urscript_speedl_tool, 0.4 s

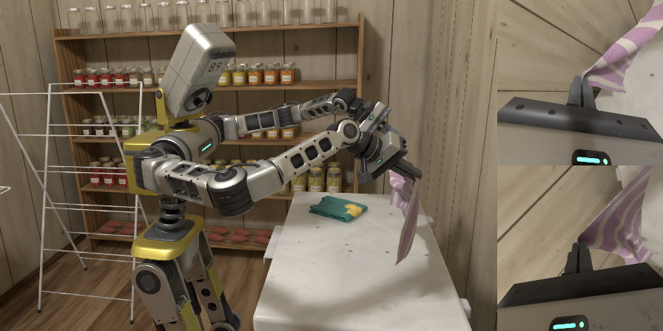R 379 339 959, 85 53 8, -49 72 48, 2. L 453 337 1290, 76 57 -32, -62 78 -7, 2. Base. Camera 1535, -1 30 95, 100 4 0

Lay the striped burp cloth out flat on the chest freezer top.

speedl(in_tool([0.038, 0.039, 0.132, 0.13, 0.02, -0.03]), a=5) # right
rq_move(255) # right
speedl(in_tool([-0.060, 0.035, 0.130, 0.11, -0.01, -0.01]), a=5) # left
rq_move(255) # left
set_base([0.000, 0.000, 0.000])
